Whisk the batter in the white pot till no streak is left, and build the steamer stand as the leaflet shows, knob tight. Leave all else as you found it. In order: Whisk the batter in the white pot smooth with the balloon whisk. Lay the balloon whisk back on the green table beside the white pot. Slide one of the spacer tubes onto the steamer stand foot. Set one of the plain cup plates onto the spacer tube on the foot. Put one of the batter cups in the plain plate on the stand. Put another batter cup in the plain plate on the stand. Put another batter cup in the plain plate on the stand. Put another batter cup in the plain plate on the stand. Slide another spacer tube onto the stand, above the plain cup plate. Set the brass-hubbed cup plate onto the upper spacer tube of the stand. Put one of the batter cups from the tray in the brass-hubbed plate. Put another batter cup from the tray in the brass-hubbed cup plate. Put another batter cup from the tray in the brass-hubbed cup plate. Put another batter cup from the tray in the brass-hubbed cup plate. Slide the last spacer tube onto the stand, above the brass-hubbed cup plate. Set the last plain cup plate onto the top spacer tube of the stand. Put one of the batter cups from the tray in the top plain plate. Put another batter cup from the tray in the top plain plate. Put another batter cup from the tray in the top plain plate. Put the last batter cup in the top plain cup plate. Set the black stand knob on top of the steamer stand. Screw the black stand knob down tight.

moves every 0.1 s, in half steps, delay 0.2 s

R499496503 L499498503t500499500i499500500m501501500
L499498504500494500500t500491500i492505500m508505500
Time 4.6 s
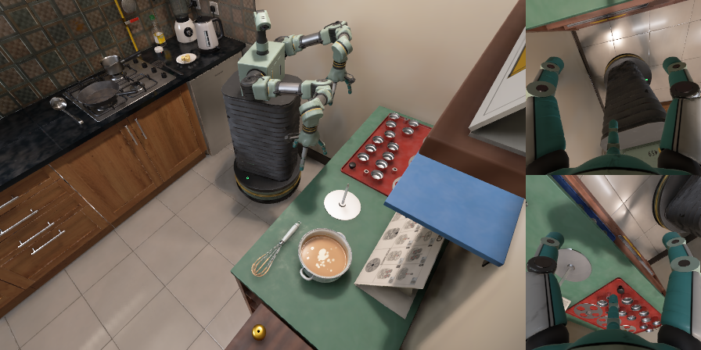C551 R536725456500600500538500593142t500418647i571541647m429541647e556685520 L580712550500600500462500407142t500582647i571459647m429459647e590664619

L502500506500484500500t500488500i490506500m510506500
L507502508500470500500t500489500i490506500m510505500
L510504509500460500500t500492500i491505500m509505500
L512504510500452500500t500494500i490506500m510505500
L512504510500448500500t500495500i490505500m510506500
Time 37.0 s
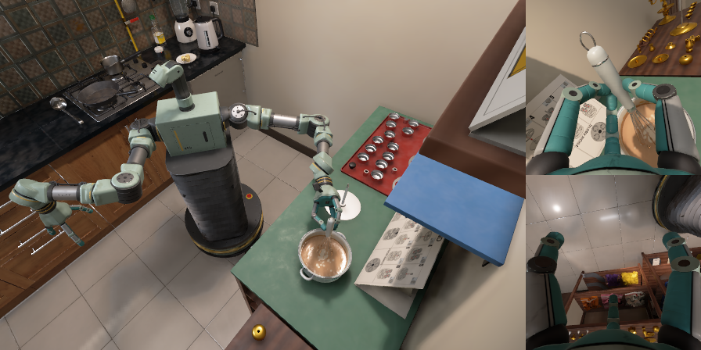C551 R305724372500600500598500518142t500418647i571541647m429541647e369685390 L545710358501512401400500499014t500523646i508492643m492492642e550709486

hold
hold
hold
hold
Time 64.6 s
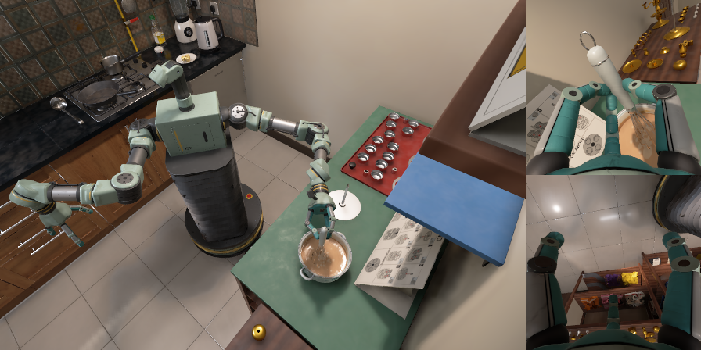C551 R305725371500600500598500518142t500418647i571541647m429541647e369685390 L542710348500512401400500500014t500523646i508492643m492492642e548714476

L471494608499510498500
L414496563500522500500
L387498505500526500500
L401500438e486518422
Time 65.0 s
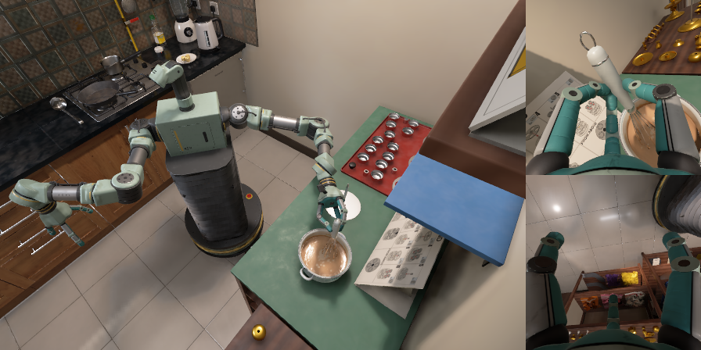C551 R305724372500600500598500518142t500418647i571541647m429541647e369685390 L548710360503512401400501497014t500523646i508492643m492492642e550710490

L433498399500510500500
L465496409
L483494440
hold
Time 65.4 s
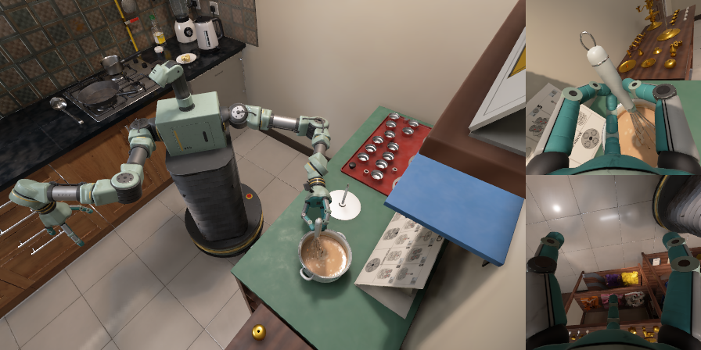C551 R305725372500600500598500518142t500418647i571541647m429541647e369685390 L534710353494512401400500507014t500523646i508492643m492492642e548713478

hold
hold
hold
hold
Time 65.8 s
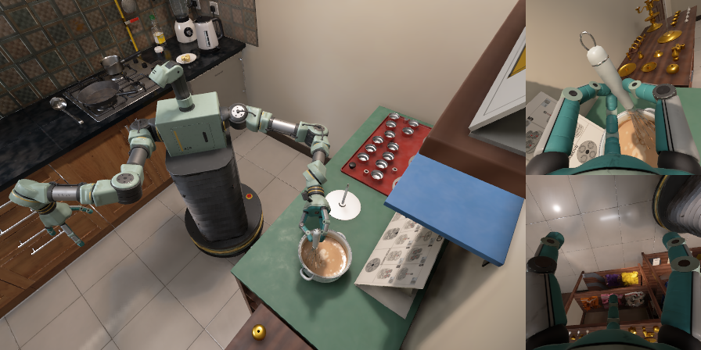C551 R305724372500600500598500518142t500418647i571541647m429541647e369685390 L533710348494512401400500507014t500523646i508492643m492492642e547714475

hold
L499496503
L499496503
hold
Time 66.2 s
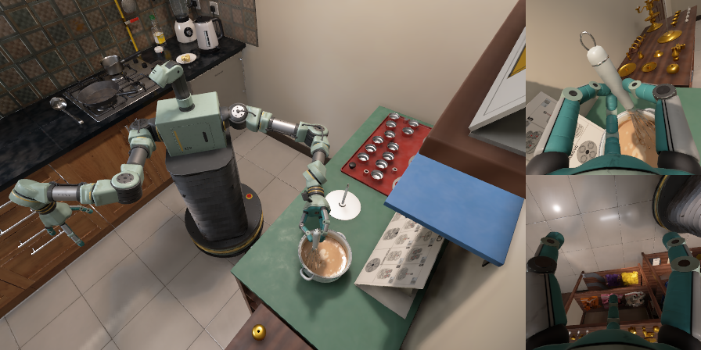C551 R305724372500600500598500518142t500418647i571541647m429541647e369685390 L533710347494512401400500507014t500523646i508492643m492492642e547714475

hold
hold
hold
hold
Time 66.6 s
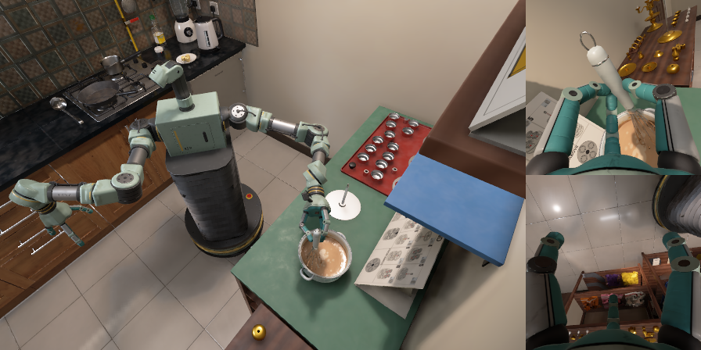C551 R305724372500600500598500518142t500418647i571541647m429541647e369685390 L533710347494512401400500507014t500523646i508492643m492492642e547714475

hold
hold
hold
hold
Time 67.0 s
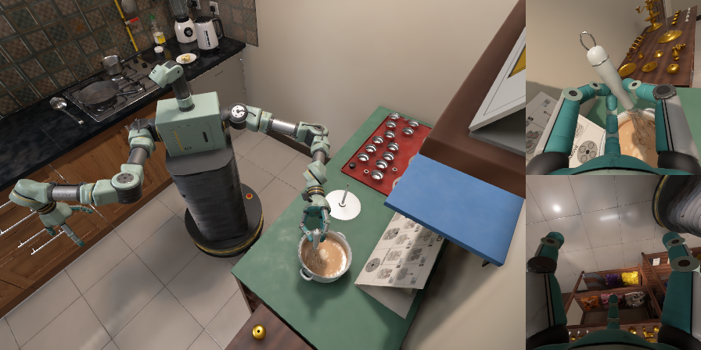C551 R305724372500600500598500518142t500418647i571541647m429541647e369685390 L533710347494512401400500507014t500523646i508492643m492492642e547714475

hold
hold
hold
hold
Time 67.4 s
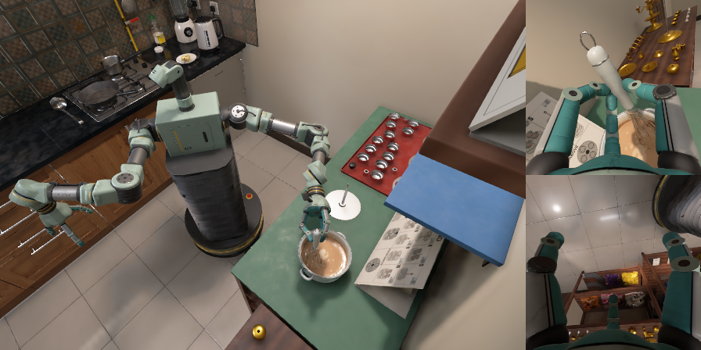C551 R305724372500600500598500518142t500418647i571541647m429541647e369685390 L533710347494512401400500507014t500523646i508492643m492492642e547714475

hold
L532496476500490500500
L569496456500480500500
L605496462500472500500
